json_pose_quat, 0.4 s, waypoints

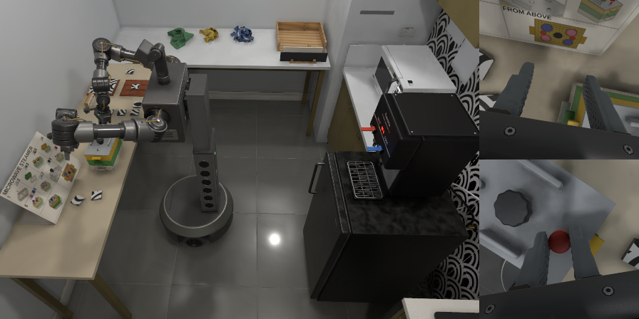R 465 22 180, 25 24 -94, 68 -73 0, 23. L 570 233 204, 34 -1 -94, -4 -100 0, 53. Base. Camera -355 1399 1522, 1 -65 -76, -100 -2 0
{"right": {"position": [0.465, 0.022, 0.180], "rotation": [0.065, -0.916, -0.362, -0.163], "gripper": 0.023}, "left": {"position": [0.570, 0.233, 0.204], "rotation": [0.002, 0.985, -0.018, 0.174], "gripper": 0.053}, "base": [0.000, 0.000, 0.000]}

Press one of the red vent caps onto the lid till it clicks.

{"right": {"position": [0.464, 0.023, 0.172], "rotation": [0.064, -0.916, -0.362, -0.163], "gripper": 0.000}, "left": {"rotation": [0.002, 0.984, -0.019, 0.175]}}
